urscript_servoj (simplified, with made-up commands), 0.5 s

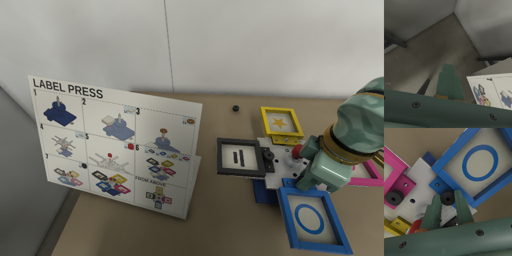R joints 83 62 -73 138 -135 120 158, 350 -235 124, 0 0 -100, -83 55 0, 23. L joints -42 61 74 139 114 -130 -73, 301 519 188, 30 30 -90, 71 -70 1, 0. Torso joints 280. Base. Head 4 49. Camera 167 5 492, 65 4 -76, 7 -100 0
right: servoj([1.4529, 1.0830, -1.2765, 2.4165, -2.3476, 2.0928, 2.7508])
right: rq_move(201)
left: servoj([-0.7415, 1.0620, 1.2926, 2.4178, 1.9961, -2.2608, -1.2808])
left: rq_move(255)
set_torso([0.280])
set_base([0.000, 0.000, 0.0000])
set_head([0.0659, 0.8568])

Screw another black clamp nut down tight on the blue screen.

right: servoj([1.5125, 1.0907, -1.3372, 2.4164, -2.3099, 2.0510, 2.3201])
right: rq_move(161)
left: rq_move(254)
set_base([0.000, 0.000, 0.0001])
